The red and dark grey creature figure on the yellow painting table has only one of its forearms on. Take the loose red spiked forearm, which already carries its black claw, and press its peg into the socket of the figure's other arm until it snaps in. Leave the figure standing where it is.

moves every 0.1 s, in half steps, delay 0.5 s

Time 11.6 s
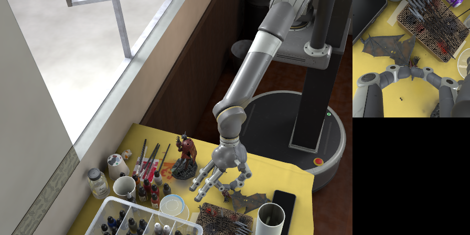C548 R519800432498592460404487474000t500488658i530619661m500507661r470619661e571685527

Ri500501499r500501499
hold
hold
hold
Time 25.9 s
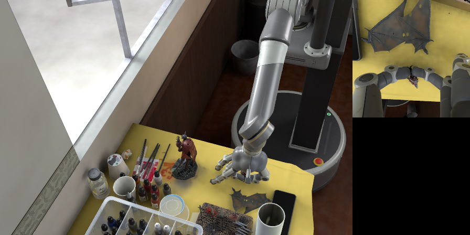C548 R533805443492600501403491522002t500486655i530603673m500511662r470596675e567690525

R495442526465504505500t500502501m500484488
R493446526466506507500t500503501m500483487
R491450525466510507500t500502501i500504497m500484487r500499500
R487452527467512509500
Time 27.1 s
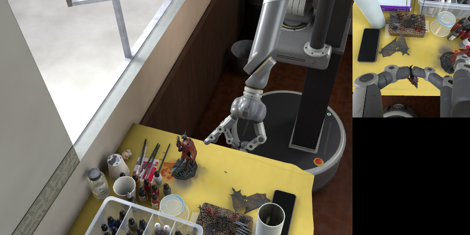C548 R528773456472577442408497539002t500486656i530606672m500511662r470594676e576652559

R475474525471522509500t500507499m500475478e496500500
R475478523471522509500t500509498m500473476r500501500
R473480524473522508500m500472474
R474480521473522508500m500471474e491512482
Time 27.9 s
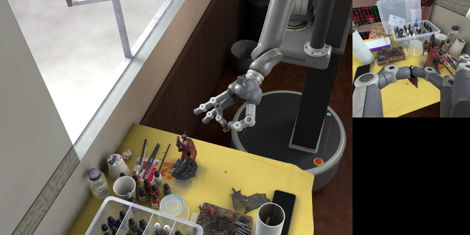C548 R518760468444541428424509564001t500486656i530608671m500511662r470595676e584648564

R465492514475526508500
R459494512474526506500m500471472
R452496508474526506500
R448500505477526507500
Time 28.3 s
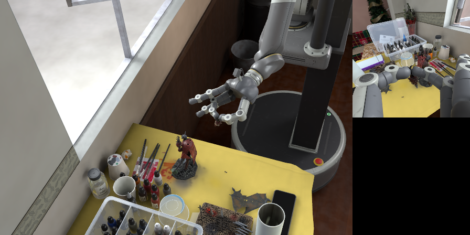C548 R511755472430524432435519574001t500486656i530608671m500511662r470595676e581650560

R445506498481524505500
R444512490483520505500
R454514486488512503500t500507500m500472474r500499500
R466512485t500504501i500499500m500476477
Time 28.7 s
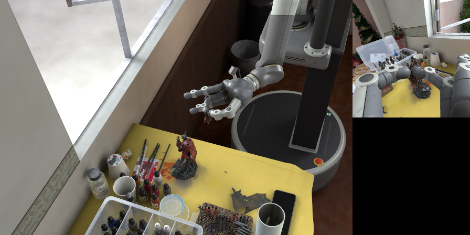C548 R502753476417508444449531580001t500486656i530608671m500511662r470595676e580656552

R484504491m500476478r500499500
R497502497500500500500t500502502i500499500m500482485r500498501
Rt500501501i500495503m500484486r500499501
Ri500494503
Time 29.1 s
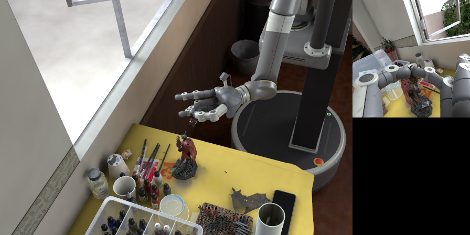C548 R490754475409498458461540583001t500486656i530608671m500511662r470595676e576665541

Rr500501499
hold
Ri500497501m500484487
R499510503498498501500i500496502
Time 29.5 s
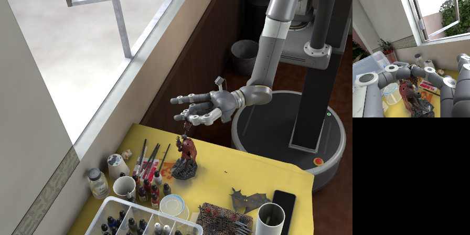C548 R487755474409498459462541583001t500486656i530606671m500511662r470593677e574668539

R496520501499498503500
R496524501499498503500i500497501r500501500
R496522500496500501500
R495518498
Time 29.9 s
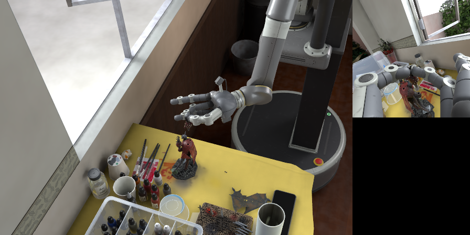C548 R487755474409498459461541583002t500485656i530600674m500510661r470593677e574668539

R496514495498500501500
R498508494
R498504494
R499502496
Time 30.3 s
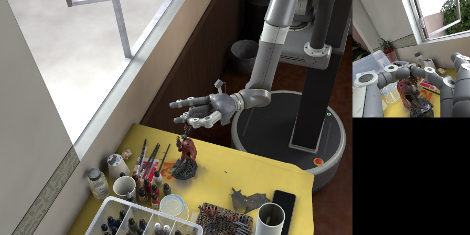C548 R486759474410496457460542582002t500485656i530595676m500510661r470594676e572671536

hold
hold
R501502497503500501500
R502504495504500505500
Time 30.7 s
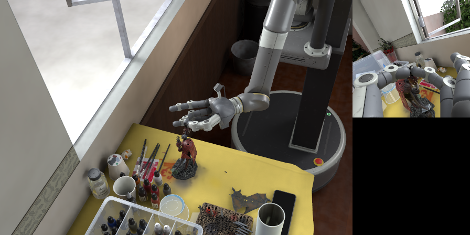C548 R485762473410495458460543581002t500485656i530595676m500510661r470595676e571675534

R502504493505500502500
R499502496506500500500
hold
R500500500
hold
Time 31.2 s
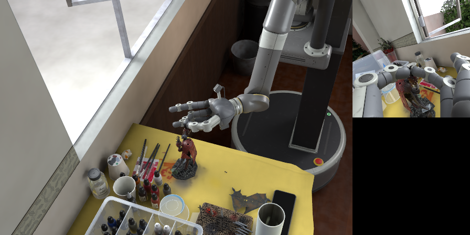C548 R485763472410495458460542581002t500485656i530595676m500510661r470595676e571675533

hold
R499500498
R497502499502500499500
R497504499504500500500
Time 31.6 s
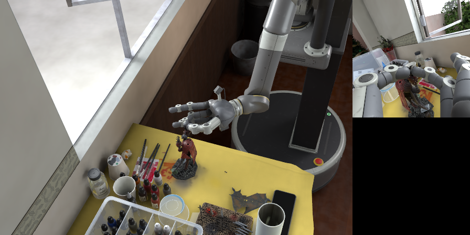C548 R485763471410496458459538583002t500485656i530595676m500510661r470595676e571676533

R499504498504500500500
R501504497504500499500
R499502498504500499500
hold
hold
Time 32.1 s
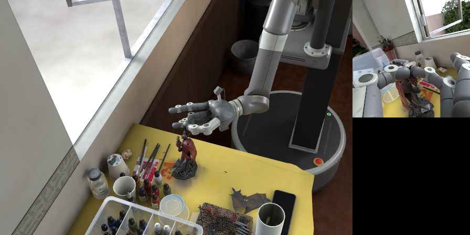C548 R485764471410496458459538583002t500485656i530595676m500510661r470595676e571676533

hold
hold
R500500500
hold
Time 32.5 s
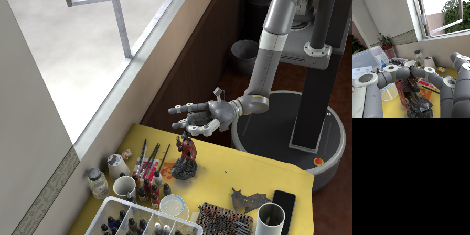C548 R485764470410498457459535584002t500485656i530595676m500510661r470595676e571676533

R499498498
hold
hold
R498500501
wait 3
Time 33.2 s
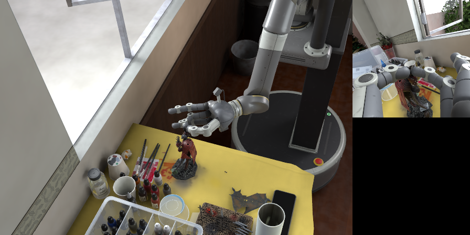C548 R484764470410498457459535584002t500485656i530595676m500510661r470595676e571676533

Rt500501501m500492494
Rt500499500m500501500
Rt500498500m500502500
Rt500497500m500503500
Rt500496500m500504500
Rt500495500i500510495m500507499r500510495
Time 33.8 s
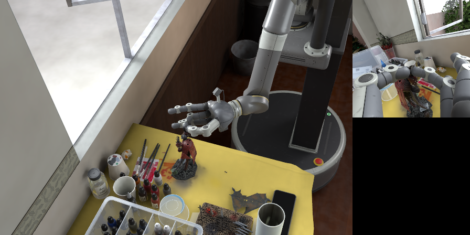C548 R484764470410498457459535584002t500485656i530595676m500510661r470595676e571676533

Rt500498501i500519489r500519489
Rt500499501i500520488r500520488
Ri500518488r500518488
Rt500500501i500512491r500513491
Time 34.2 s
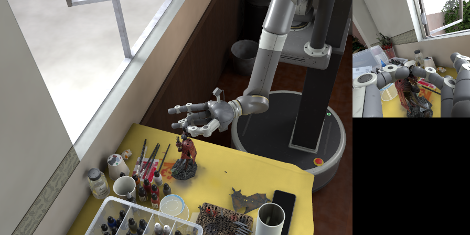C548 R484764470410498457459535584007t500483656i530595676m500513661r470595676e571676533

R500494500508500503500i500508494r500508494
R498482501518500508500m500499500r500504496e513486506
R496476501526500511500i500502498
R496478500529500512500r500501499
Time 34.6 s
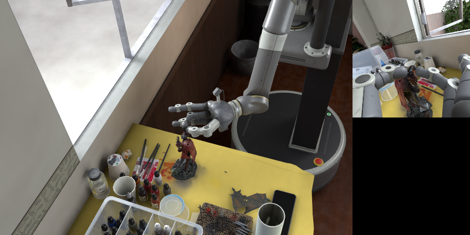C548 R484764470410498457459535584016t500480657i530611667m500519661r470611667e571676533

R496482500530502512500i500501499r500503497
R496486500530502510500i500505496r500503497
R498490501521500509500i500505496r500505496
R498496501510500504500i500502498
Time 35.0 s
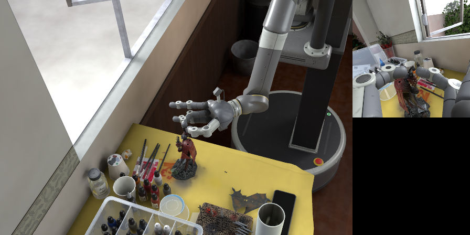C548 R484763470410498457459529586016t500480658i530624658m500519661r470624658e572675533

R500500500503500501500r500505496
Rr500504497
R500500500t500505500m500495499r500502498
hold
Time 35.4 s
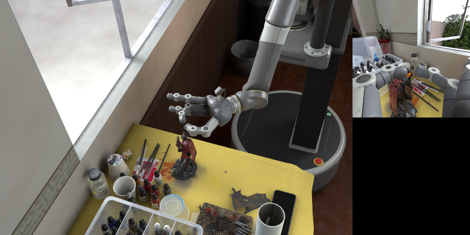C548 R483759470409500458458505591015t500480658i530623659m500518660r470620661e574671536

Rm500495500
Rt500504500m500495500r500501499
Rt500503500m500495500
Rt500504500m500495500
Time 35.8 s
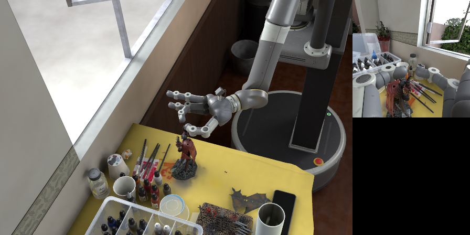C548 R483758470409500458458500591015t500480658i530622659m500518660r470624657e574671536

Rt500504500m500496500
Rt500504500
Rt500501499m500497499
Rt500501499i500499500m500496498r500499501
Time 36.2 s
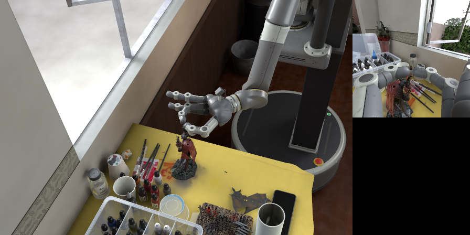C548 R483758470409500458458500591005t500484658i530622659m500513660r470623659e574671536

Ri500497502r500497503
Rt500502499i500497502r500496503
Ri500499500r500496503
Rr500497502
Ri500504497r500495504
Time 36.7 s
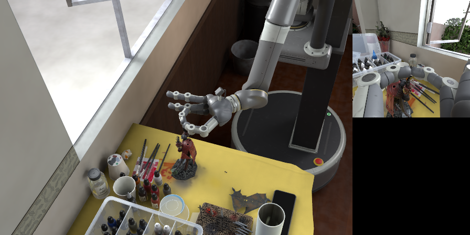C548 R483758470409500458458500591000t500488658i530622659m500509661r470623659e574671536

R500502500r500494504
R500506500
R500510500
R501510502i500502498r500499501
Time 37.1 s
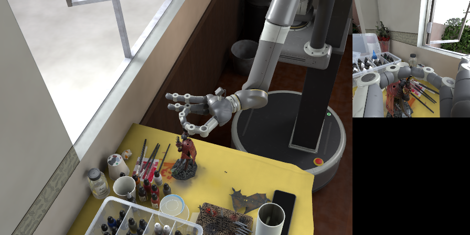C548 R483758470409500458458500591000t500488658i530613667m500508660r470618662e574671536

R501510502r500499501
R500508500
Rt500504497i500504497m500493496r500500499
Rt500511493m500482488r500499500
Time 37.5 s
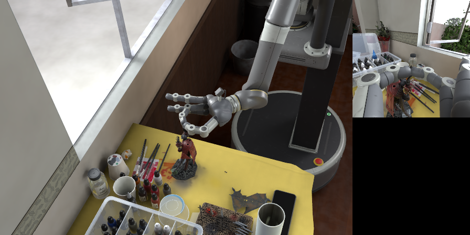C548 R483759470409500458458500591000t500488658i530615666m500508660r470612667e574672535

Rt500517488i500502498m500473479r500496502
Rt500518487i500498501m500472477r500493504
Rt500518488i500496503m500472478r500493504
Ri500499501r500493504
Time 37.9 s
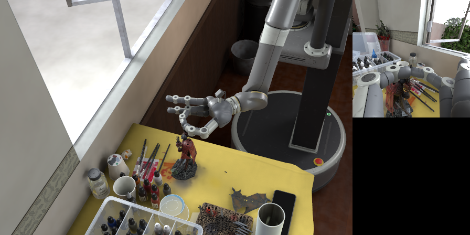C548 R483760470409500458458500591000t500488658i530612667m500507660r470611668e574673534

R501506502i500500499r500494504
R501508502i500499500r500494503
R502514499m500471477r500494503
R502518499i500494504m500472478
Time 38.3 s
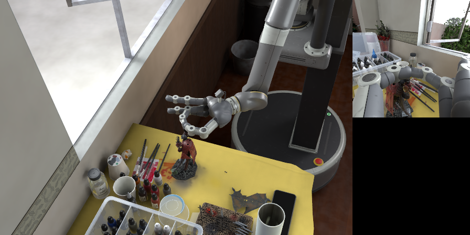C548 R483760470409500458458500591000t500490656i530611668m500505658r470607669e574673534

R502522499t500518487i500493504m500471477
R500526500
R500526500i500498501
Ri500498501
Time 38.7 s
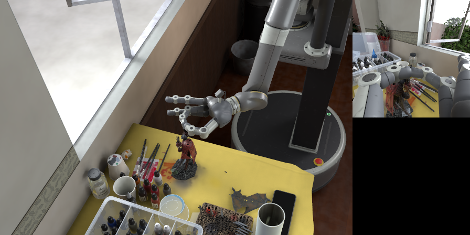C548 R483760470409500458458500591000t500491656i530607670m500505658r470599674e574673534

R502528499i500497501
Ri500498501
Ri500498501
Ri500497501
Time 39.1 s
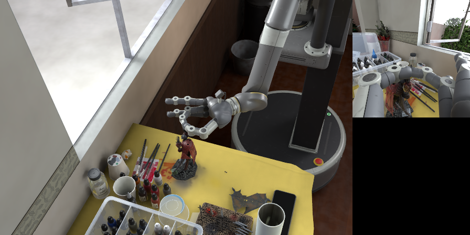C548 R482761470409499458458500591000t500491656i530601674m500505659r470595676e573674534

Ri500498501
R502534499i500498500
R502538499i500498500
R502540499
R502544499
hold
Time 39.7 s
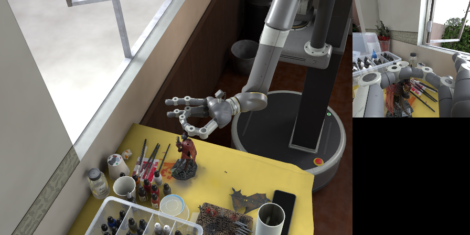C548 R483761470409499458458500591000t500491656i530597675m500505658r470595676e573674534

R502546499
hold
hold
R502530499
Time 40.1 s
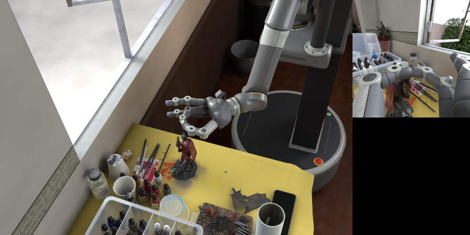C548 R483761470409499458458500591000t500491656i530594676m500505658r470595676e573674533

R502516499
R500504500
R501494502
R501486502t500515490i500502500m500475482r500501500
R501484502t500516490i500503499m500474481
Rt500514491m500476483
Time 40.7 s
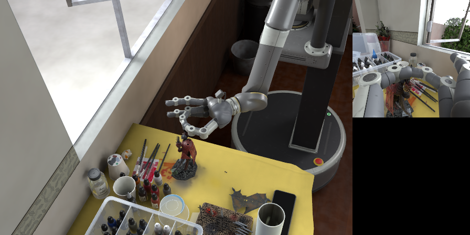C548 R483761470409499457457500591000t500491656i530594676m500505659r470595676e573674534

R498496501t500515490m500475482r500501499
Ri500502499m500476482r500502499
Rt500516489m500474481
Rt500517488m500473479
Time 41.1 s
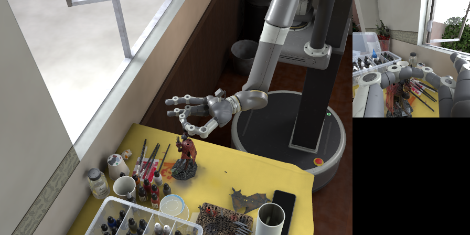C548 R483759470409500458458500591000t500491656i530595676m500505659r470596676e574672536

hold
Rt500515489i500495502m500475481r500495502
Rt500512491i500491504m500480485r500491504
Rt500508494i500491504m500484489r500491504
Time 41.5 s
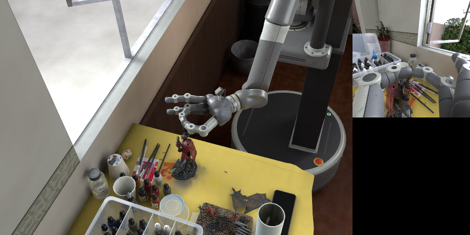C548 R483758470409500458458500591000t500490657i530597675m500506659r470597675e574671536

Rt500506495i500491503m500488491r500491503
R503492501t500502497i500499500m500493494r500499500
R505478502t500488501i500516492m500511500r500517492
R516460507t500474503i500530484m500528503r500524488
R527448513t500471504i500532481m500532503r500526485
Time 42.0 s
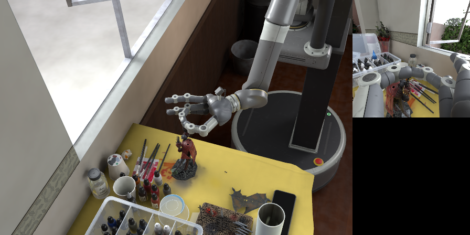C548 R482758470409500458458500591000t500490657i530592677m500506659r470593677e574671536

R540442521m500523502r500520486e520450550
R553442526t500489500i500510492m500510500r500514489e516448558
R553450526t500497499m500502500r500508493
R546460523i500502498
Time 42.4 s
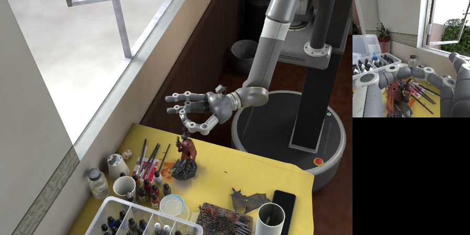C548 R484753471409500458458500591013t500480658i530603672m500516659r470602673e575667539

R529478514m500499500
R513492506t500501500
Rt500501500m500499500
Rm500499500
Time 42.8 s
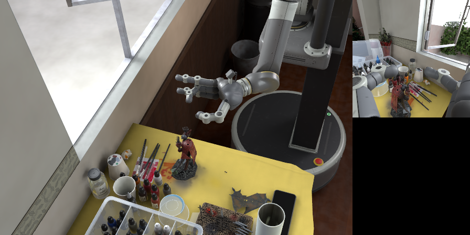C548 R493742475409500457457500591055t500460659i530623658m500538661r470622659e579659548

Rt500501500m500499500
Rt500502500m500498500
hold
hold
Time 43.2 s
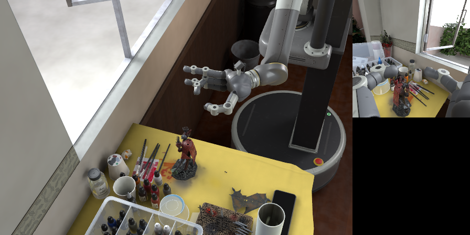C548 R499738478409500458458500591054t500461659i530625657m500538661r470624657e582654554

hold
hold
hold
hold
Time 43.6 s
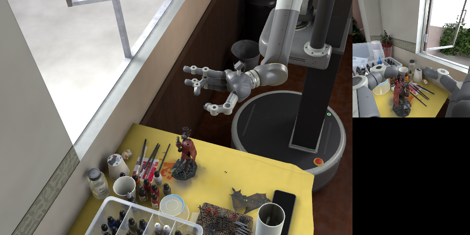C548 R499738478409500458458500591051t500462659i530625657m500536661r470624657e582654554

hold
hold
hold
